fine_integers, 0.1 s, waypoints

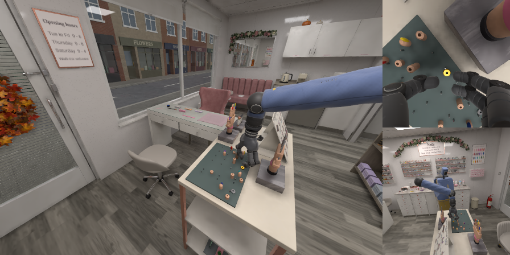R 760 -65 900, 0 0 -100, -83 -56 0, 25, tips 0 -25 158, 15 22 160, -15 22 160. Camera 143 27 1413, 83 30 -47, 34 -94 0
76038,-6509,89986,-27721,14740,39,2518,0,-2544,15809,1517,2224,15970,-1517,2223,15959

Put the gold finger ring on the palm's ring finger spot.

75987,-6443,89847,-27717,14736,40,2418,0,-2425,15846,1517,2297,15980,-1517,2210,15914
